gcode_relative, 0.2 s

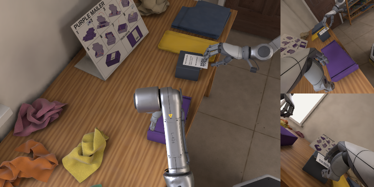R 583 -334 867, 63 14 -77, 75 16 64, 32, tips 15 27 134, 24 75 135, 6 75 135, -11 75 131. L 658 108 917, -2 12 -99, -18 98 12, 65, tips 12 -10 134, 25 -91 136, 6 -92 135, -11 -92 132. Base. Camera 427 697 1832, 29 -57 -77, -90 -44 -1

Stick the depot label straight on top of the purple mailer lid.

T1 G91 G1 X10.5 Y2.0 Z-2.4 A0.0 B0.0 C0.0 S32.0
